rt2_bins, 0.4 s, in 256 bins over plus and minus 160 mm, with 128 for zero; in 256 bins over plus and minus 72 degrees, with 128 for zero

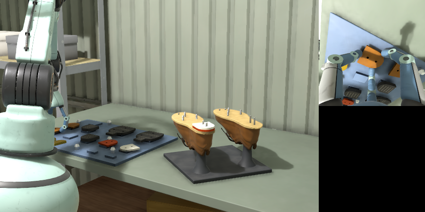R 349 379 811, 1 0 -100, 100 -5 1, 51, tips 0 -34 146, 30 17 146, -29 16 146. Base. Camera -780 -982 1295, 78 59 -23, 60 -80 -1

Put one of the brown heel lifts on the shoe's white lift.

0 127 112 161 128 128 124 189 128 128 128 128 128 128 128 128 128 128 128 128
